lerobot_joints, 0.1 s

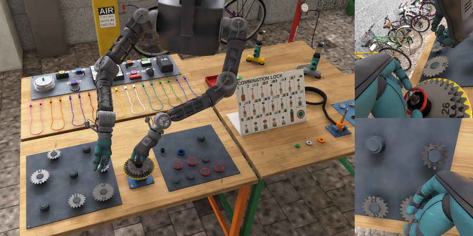R joints 53 29 -56 60 41 -56 -151, 764 -282 132, 94 0 -35, -35 0 -94, 14, tips 15 33 124, 24 62 125, 6 62 125, -10 40 66. L joints 64 3 -85 55 32 -36 49, 678 -110 116, 18 -14 -97, -88 42 -22, 23, tips 16 -20 107, 17 -72 108, 6 -45 63, -10 -43 56. Torso joints 459. Base. Camera 1690 255 1303, -74 -14 -65, -20 98 2
{"right_j1.pos": 53.1, "right_j2.pos": 28.8, "right_j3.pos": -56.0, "right_j4.pos": 60.5, "right_j5.pos": 40.8, "right_j6.pos": -56.0, "right_j7.pos": -151.4, "right_grip.pos": 15, "right_thumb_x.pos": 15.2, "right_thumb_y.pos": 32.6, "right_thumb_z.pos": 124.4, "right_index_x.pos": 23.5, "right_index_y.pos": 61.6, "right_index_z.pos": 125.1, "right_middle_x.pos": 6.0, "right_middle_y.pos": 61.5, "right_middle_z.pos": 124.8, "right_ring_x.pos": -10.0, "right_ring_y.pos": 40.2, "right_ring_z.pos": 66.2, "left_j1.pos": 63.9, "left_j2.pos": 2.8, "left_j3.pos": -85.1, "left_j4.pos": 55.3, "left_j5.pos": 32.4, "left_j6.pos": -36.2, "left_j7.pos": 49.0, "left_grip.pos": 24, "left_thumb_x.pos": 16.3, "left_thumb_y.pos": -20.1, "left_thumb_z.pos": 106.9, "left_index_x.pos": 16.8, "left_index_y.pos": -71.9, "left_index_z.pos": 107.9, "left_middle_x.pos": 6.3, "left_middle_y.pos": -44.8, "left_middle_z.pos": 62.9, "left_ring_x.pos": -10.0, "left_ring_y.pos": -42.6, "left_ring_z.pos": 55.9, "t1.pos": 459.2, "forward.pos": 0.0, "left.pos": 0.0, "turn_left.pos": 0.0}

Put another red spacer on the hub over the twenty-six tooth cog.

{"right_j1.pos": 53.1, "right_j2.pos": 28.7, "right_j3.pos": -55.9, "right_j4.pos": 60.4, "right_j5.pos": 40.8, "right_j6.pos": -56.0, "right_j7.pos": -151.4, "right_grip.pos": 15, "right_thumb_x.pos": 15.3, "right_thumb_y.pos": 32.6, "right_thumb_z.pos": 124.4, "right_index_x.pos": 23.5, "right_index_y.pos": 61.7, "right_index_z.pos": 125.0, "right_middle_x.pos": 6.0, "right_middle_y.pos": 61.7, "right_middle_z.pos": 124.9, "right_ring_x.pos": -10.0, "right_ring_y.pos": 40.0, "right_ring_z.pos": 65.7, "left_j1.pos": 64.5, "left_j2.pos": 2.1, "left_j3.pos": -85.3, "left_j4.pos": 54.2, "left_j5.pos": 34.8, "left_j6.pos": -37.3, "left_j7.pos": 47.1, "left_grip.pos": 8, "left_thumb_x.pos": 16.4, "left_thumb_y.pos": -27.1, "left_thumb_z.pos": 104.7, "left_index_x.pos": 17.9, "left_index_y.pos": -64.2, "left_index_z.pos": 105.4, "left_middle_x.pos": 6.3, "left_middle_y.pos": -44.9, "left_middle_z.pos": 62.9, "left_ring_x.pos": -9.9, "left_ring_y.pos": -42.6, "left_ring_z.pos": 55.8, "t1.pos": 459.2, "forward.pos": 0.0, "left.pos": 0.0, "turn_left.pos": 0.0}
